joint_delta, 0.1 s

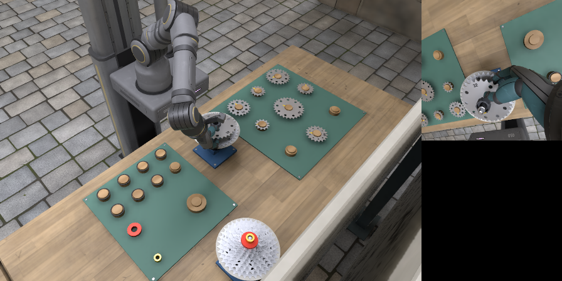R joints -7 40 -47 84 49 93 19, 463 -67 149, -28 87 -40, 28 -32 -90, 14, tips 13 35 104, 20 61 105, 3 61 105. Torso joints 503. Base. Camera 915 -550 892, -45 46 -77, 70 71 1

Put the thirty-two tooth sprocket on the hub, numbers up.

R431480463515441441548500t500500500i502500498m500500500 B500500500
